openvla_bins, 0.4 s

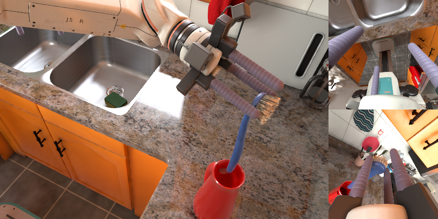R 162 -20 431, 73 62 -30, 15 -57 -81, 48. L -370 -257 824, -5 64 77, 90 36 -24, 116. Camera 1705, 5 -64 -77

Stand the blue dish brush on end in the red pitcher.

123 174 176 128 126 124 75 128 128 128 128 128 128 255
